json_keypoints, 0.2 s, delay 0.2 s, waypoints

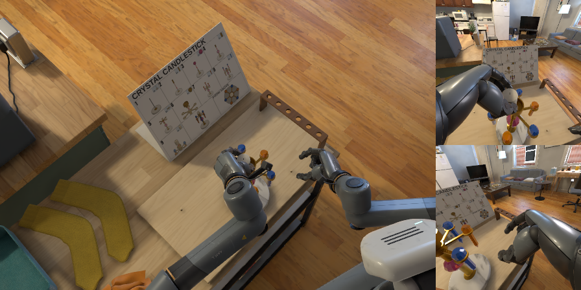R 468 -184 1016, 48 45 -75, 69 -72 1, 26, tips 17 17 124, 26 76 125, 6 44 75, -13 40 67. L 532 -14 1111, 21 -57 -80, -94 -34 0, 30, tips 17 -22 124, 26 -69 125, 6 -70 124, -14 -42 56. Camera 68 270 2229, 43 -20 -88, -48 -88 -4
{"right": {"points": [410.9, -238.1, 1106.8, 452.3, -167.2, 1016.3, 484.4, -200.7, 1016.6], "thumb": [17.2, 16.9, 123.7], "index": [26.2, 75.9, 125.4], "middle": [5.6, 43.8, 74.7], "ring": [-13.1, 40.2, 66.7]}, "left": {"points": [507.4, 54.0, 1206.8, 508.5, -22.9, 1111.3, 555.7, -5.5, 1111.1], "thumb": [16.8, -22.4, 123.6], "index": [25.5, -68.9, 124.8], "middle": [5.6, -69.7, 124.5], "ring": [-13.5, -42.3, 56.3]}}

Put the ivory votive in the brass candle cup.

{"right": {"points": [410.9, -238.0, 1107.5, 452.3, -167.1, 1017.0, 484.3, -201.0, 1017.0], "thumb": [17.2, 16.6, 123.7], "index": [26.7, 75.9, 125.4], "middle": [5.6, 43.8, 74.8], "ring": [-13.3, 40.2, 66.3]}, "left": {"points": [512.5, 40.0, 1204.9, 520.6, -35.4, 1110.2, 554.3, -23.0, 1110.0], "thumb": [18.1, -39.0, 119.8], "index": [24.5, -60.2, 122.9], "middle": [5.6, -60.8, 121.7], "ring": [-13.4, -42.3, 56.3]}}
